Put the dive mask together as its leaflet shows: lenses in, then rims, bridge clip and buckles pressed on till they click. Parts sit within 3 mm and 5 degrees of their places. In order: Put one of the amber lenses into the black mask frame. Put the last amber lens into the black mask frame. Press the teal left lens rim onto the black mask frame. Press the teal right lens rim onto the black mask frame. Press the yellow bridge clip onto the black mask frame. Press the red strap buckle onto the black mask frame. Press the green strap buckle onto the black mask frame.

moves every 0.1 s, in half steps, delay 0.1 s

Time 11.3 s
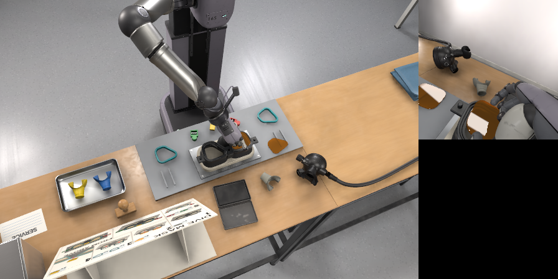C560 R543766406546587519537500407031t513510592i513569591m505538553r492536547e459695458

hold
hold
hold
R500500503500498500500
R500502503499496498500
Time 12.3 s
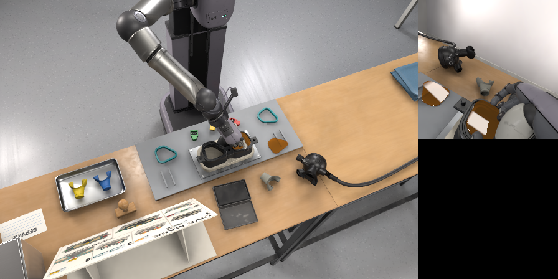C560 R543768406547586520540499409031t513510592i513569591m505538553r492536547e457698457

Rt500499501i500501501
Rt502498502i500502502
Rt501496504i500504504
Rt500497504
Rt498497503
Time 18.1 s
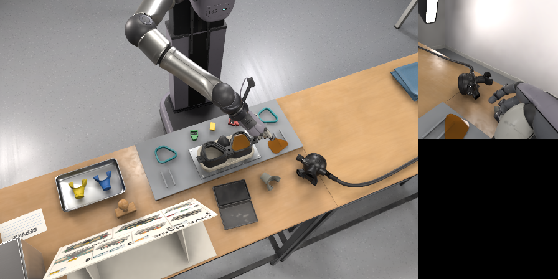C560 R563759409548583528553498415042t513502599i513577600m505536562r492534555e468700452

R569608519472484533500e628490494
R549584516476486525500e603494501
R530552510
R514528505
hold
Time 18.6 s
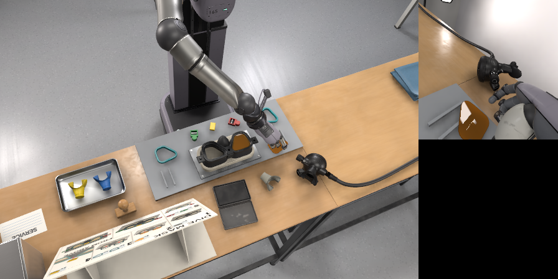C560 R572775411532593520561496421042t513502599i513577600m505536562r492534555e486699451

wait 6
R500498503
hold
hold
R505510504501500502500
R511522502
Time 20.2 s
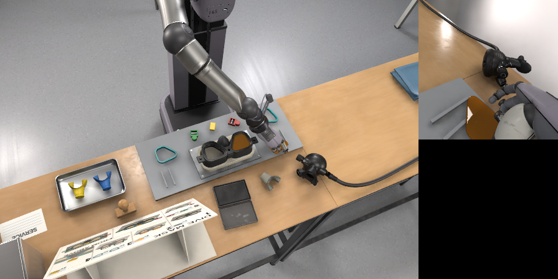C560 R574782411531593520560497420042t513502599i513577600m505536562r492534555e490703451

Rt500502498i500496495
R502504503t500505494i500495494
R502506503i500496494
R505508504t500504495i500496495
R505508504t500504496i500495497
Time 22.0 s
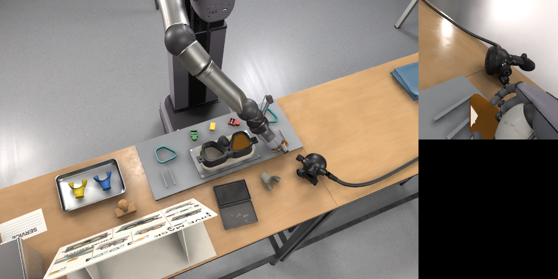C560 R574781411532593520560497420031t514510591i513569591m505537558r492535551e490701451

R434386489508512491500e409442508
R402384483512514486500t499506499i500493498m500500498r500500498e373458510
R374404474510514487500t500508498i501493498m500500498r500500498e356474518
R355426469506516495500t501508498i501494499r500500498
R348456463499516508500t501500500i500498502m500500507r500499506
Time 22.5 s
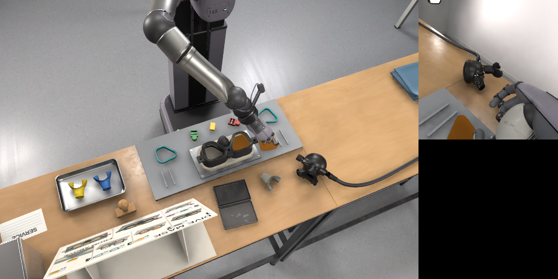C560 R559762408539589522552498415021t513516590i514562589m505537555r492535549e468692454

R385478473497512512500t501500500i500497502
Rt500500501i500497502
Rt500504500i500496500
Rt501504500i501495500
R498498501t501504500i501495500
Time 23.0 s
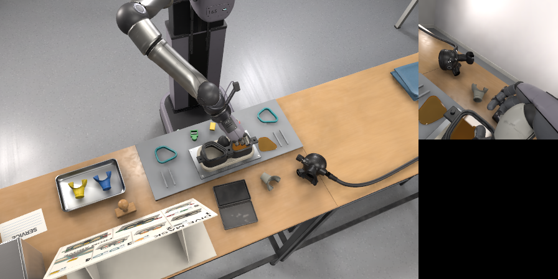C560 R541758403536591518547499412014t514520591i514556591m505537562r492534555e458691457

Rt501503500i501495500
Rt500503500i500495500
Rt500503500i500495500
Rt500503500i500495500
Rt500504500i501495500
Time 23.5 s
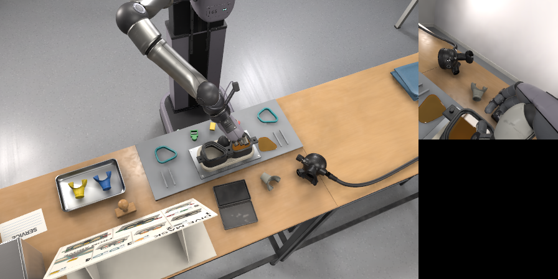C560 R541758403536592519547500412006t514524591i515549592m505537562r492534555e458691457

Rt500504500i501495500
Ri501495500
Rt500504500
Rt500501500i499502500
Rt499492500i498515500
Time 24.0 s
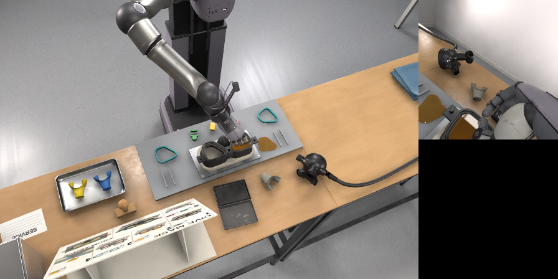C560 R541758403536592519547500412000t515530591i516543592m505537562r492534555e458691457

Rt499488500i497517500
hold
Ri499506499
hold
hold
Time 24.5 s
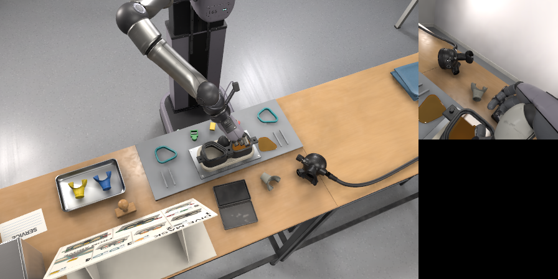C560 R541758403536592519547500412018t514518591i514560591m505537562r492534555e458691457

hold
Rt500498499i500502500
R509488506498502501500t499491501i499510502
R523474510500506503500t499486507i499516509
R550478523500514500500t499487508
R579494536502520493500
R594522542502524499500t500496503
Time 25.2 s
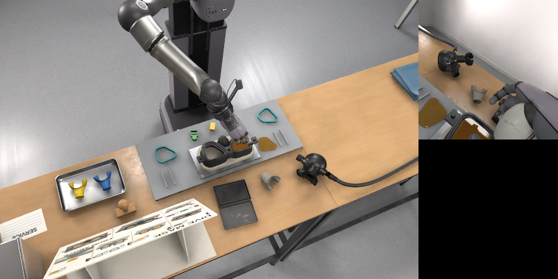C560 R545755405536592517543500410040t513504598i513577600m505537562r492534555e465684458

R592542544497522510500e661434522
R584554539494522522500e654464520
R572566533489522536500
R562576526485522546500
R547576520484520549500
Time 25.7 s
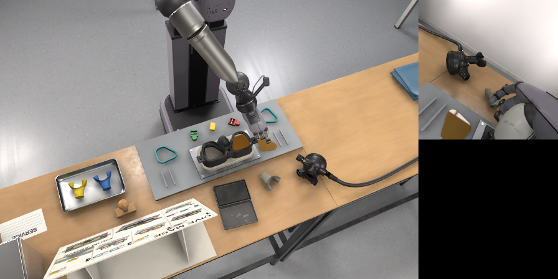C560 R561765412527596509529501404043t513502600i513577600m505537562r492534555e494677461

R532572513487516542500
R517552510492512529500
R506530505
hold
hold
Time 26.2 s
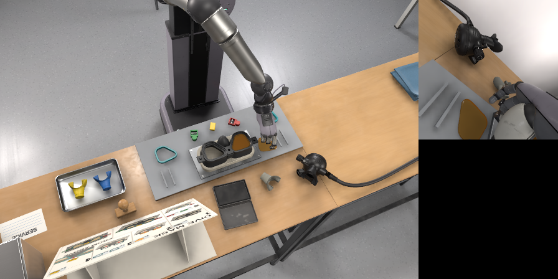C560 R565776413505600501520500402043t513502600i513577600m505537562r492534555e508683463

hold
hold
R502512499
R502524496
R502534496
R502532496
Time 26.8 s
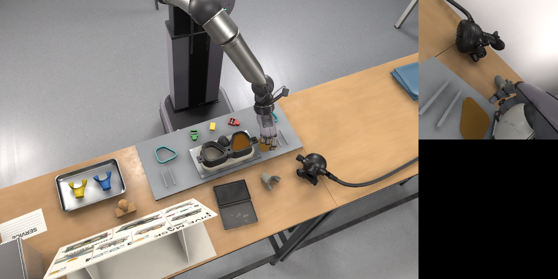C560 R566779413505600501520500402043t513502600i513577600m505537562r492534555e509686462

R502528499
R500518500
hold
R498506501t500502497i500496495
R501508502t500505494i500495494
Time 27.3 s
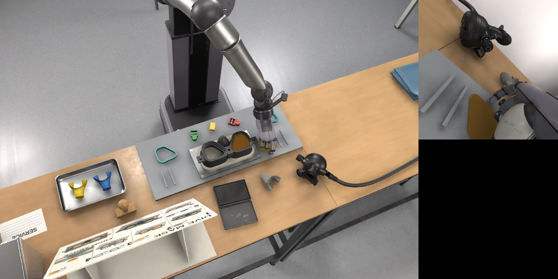C560 R566783412505600501520500402042t513502599i513576599m505537562r492534555e510688462

R500510500t500505494i500495494
R503510500t500504495i500496495
R501510502t500504496i500495497
Rt500505497i500496498
Rt500503499i500501500
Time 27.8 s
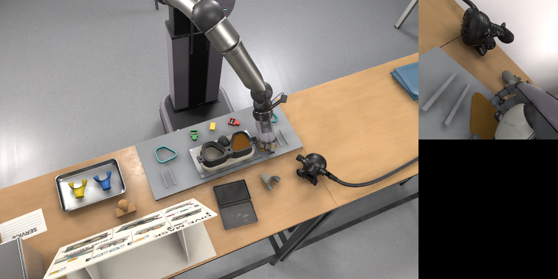C560 R566785412505600501520500402032t513509592i513569592m505537562r492534555e511690461

Ri501497500m500500499
Rt500503500i501495499m500500498r500500498
Rm500500497
Rm500500497r500500497
Rm500500497
Rr500500498
R501500502
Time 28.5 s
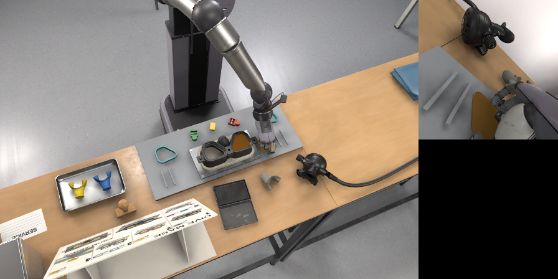C560 R566785412505600501520500402031t513510591i513569591m505537558r492534552e511690461

R502486503
R504468502500498500500
R508432501502494496500t500504500i500494499m500500499r500501499
R507400500503492490500
R480376490503490480500t500506499i501493499m500500498r500501498
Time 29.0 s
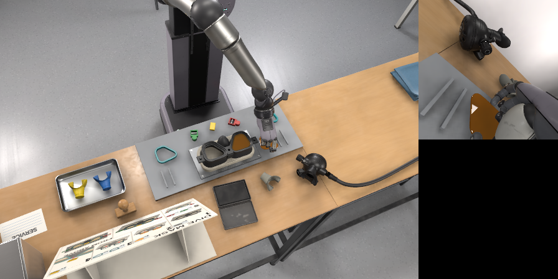C560 R567777412507600502522500402031t513509592i513569591m505537557r492535551e508685462

R444370479505488474500
R399390465506486475500t500508498i501492498m500500498r500501498
R368418456506486481500
R348454453501484494500
R343482453497486510500m500501498r500501499
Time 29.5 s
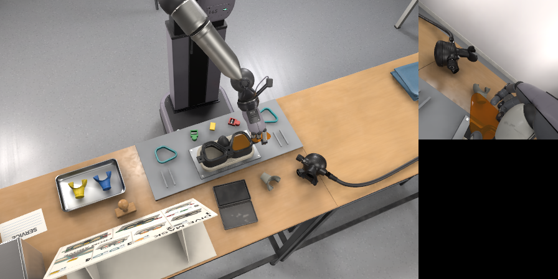C560 R546758404519598506532500405031t514510592i513570591m505537555r492536548e481675461

R344508454493486520500
R355526459491486524500e421514504
R381542467491488522500e447518499
R412546476494492515500
R448536484497494510500
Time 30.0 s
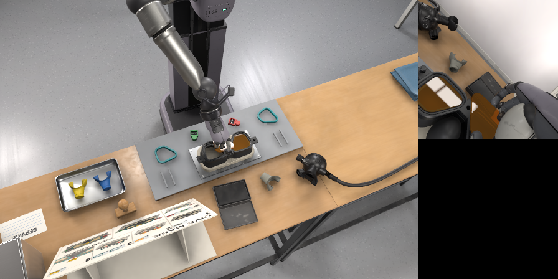C560 R522763397507600502539499408031t514510592i513570591m505538553r492537548e465678461

hold
hold
hold
hold
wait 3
R502498503
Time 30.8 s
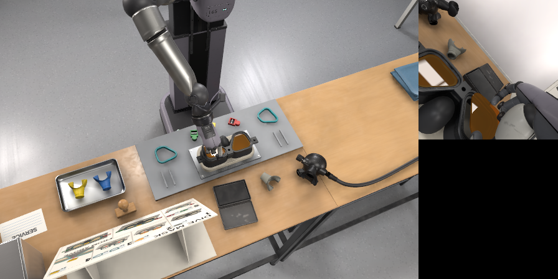C560 R519765396505600502540500408031t514510592i513570591m505538553r492537548e464679461

Rt498507498r500500499
hold
R502498503
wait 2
R502500503502502496500
R501504502503502490500
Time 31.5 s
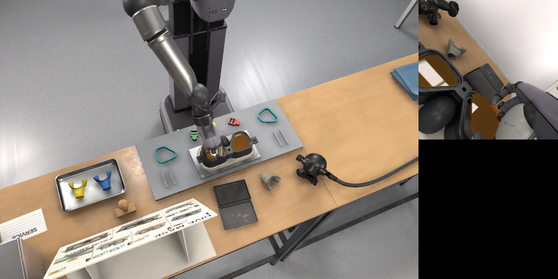C560 R519765396505600502540500408031t513510592i513570591m505538553r492537547e464679461

R501508502503502490500
R501512502503500490500
R501510502
R501510502t499505499i501493499
Rt500502500i501498500
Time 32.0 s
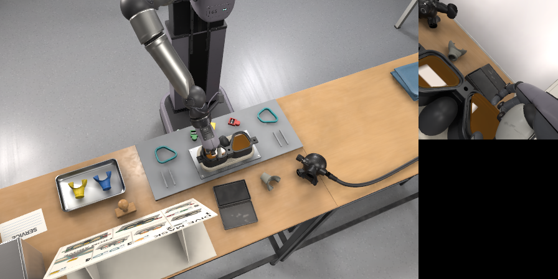C560 R519768396511599504540499408031t513510592i513570591m505538553r492537547e462682460

Rt500499500i500501501
Rt500498500i499503503
Rt501496502i500504505
R502498503t500495503i500502502m500499503r500499503
Ri500502501m500499504r500499504
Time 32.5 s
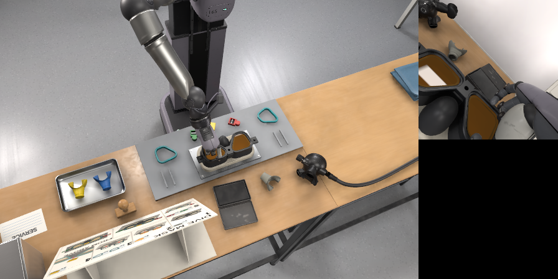C560 R519768396511599504540499408035t513507593i513572595m505537553r492536547e462682460

R504500502t501498501r500499503
R501498502t501498501m500500502
R500496503t501498501
R500494503t500497501
Rt500497501
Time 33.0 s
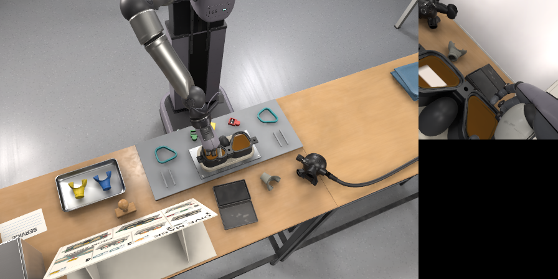C560 R519767396511599504540499408037t513506595i513573595m505537557r492535550e462682460

hold
hold
hold
R505480504500502497500t501508495i501491496m500500505r500498505
R514464512501504492500t501513495i501488496
R533456531500508477500i501489497e486478518
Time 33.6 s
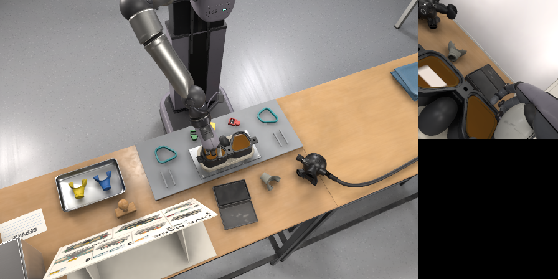C560 R519766396512599504539499408032t513508593i513568593m505537560r492534553e461681461

R554462552500510463500t501510499i501490500e470490517
R569476569497510450500t501509499i501495500e430540507
R577488577495506439500t501507500i501495500e399602498
R579496576491506434500t499496499i500498499e389650495
R587502580491510434500t499496500i500498500
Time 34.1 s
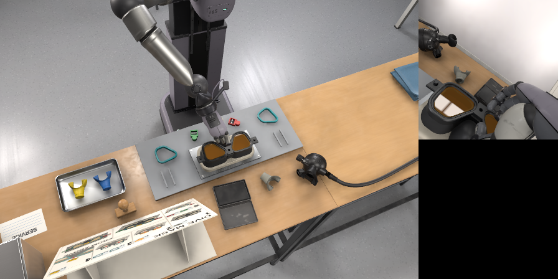C560 R533761409542591502532487406012t514522590i515556591m505537562r492533555e448691462

R600510588493514440500t500501500
R613524595504518462500t501503500
R623540598516522485500t501504500
R621560592528524504500t500501499i500497499e624536445
R614578582534524515500t500502500i500499500e637530450
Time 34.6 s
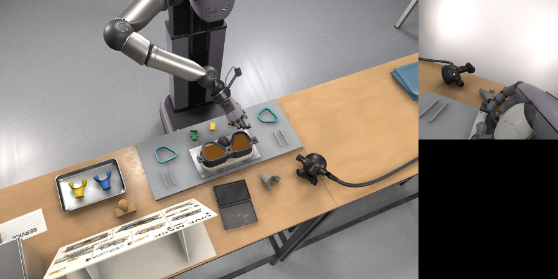C560 R552765424562579498519483403011t514522590i515555592m505537562r492533555e454710455

R592582564530520513500i500498499
R572572546520514507500i500501500
R544548529511510502500
R525526516
hold
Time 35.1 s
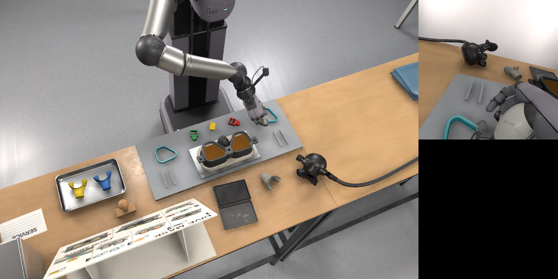C560 R567779434557582505508500400009t514524590i515554591m505537562r492533555e471716450

hold
hold
hold
R507510500
R515520496498498501500
R518528497
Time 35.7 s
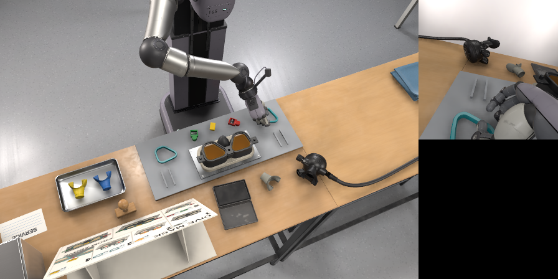C560 R569780435557582504507500400009t514524590i515555591m505537562r492533555e473717450

R515528496
R512522499
R506516501
R504510502
hold
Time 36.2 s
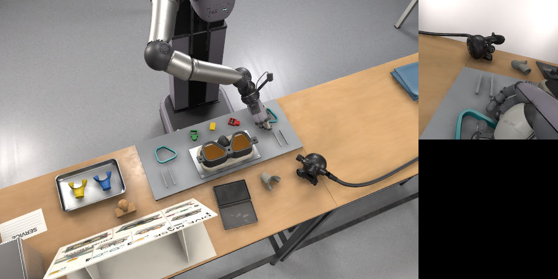C560 R571785434557582504508500400009t514524590i515555591m505537562r492533555e475720450

hold
R501502502r500500501
Rt500505500i500496500
hold
Rt500504500i500496500
Ri501495500
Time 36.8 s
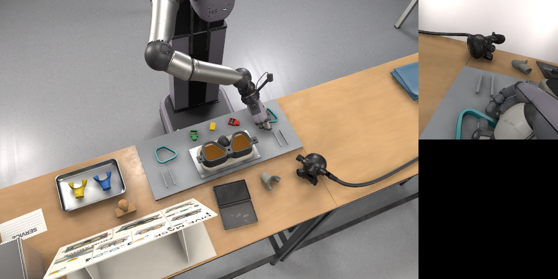C560 R571785434557582504508500400004t515528590i515551591m505537562r492534555e476719450

Rt500501500
Rt500497500i501495500
Ri500495500
Ri500495500
Rt500502499i500499499
